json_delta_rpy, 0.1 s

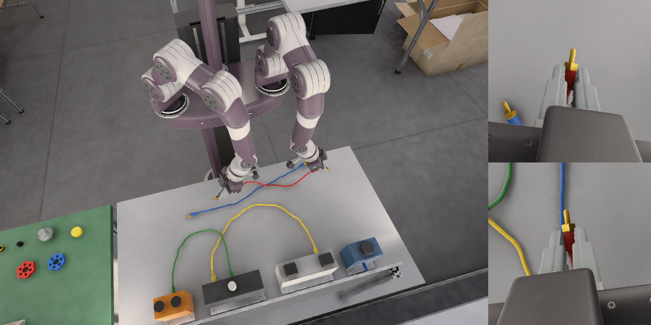R 338 -87 74, 11 -51 -85, -98 -21 -1, 12. L 327 337 70, 13 51 -85, 98 -20 3, 12. Base. Camera 821 -65 1073, -52 8 -85, 23 97 -5

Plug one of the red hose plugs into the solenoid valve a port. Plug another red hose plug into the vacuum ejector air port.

{"right": {"position": {"x": 16.5, "y": -0.2, "z": 12.2}, "rotation": {"roll": 0.5, "pitch": -0.5, "yaw": 6.9}, "grip": 0.00}, "left": {"position": {"x": 16.4, "y": -19.8, "z": 12.1}, "rotation": {"roll": -1.0, "pitch": -0.5, "yaw": -6.9}, "grip": 0.00}}
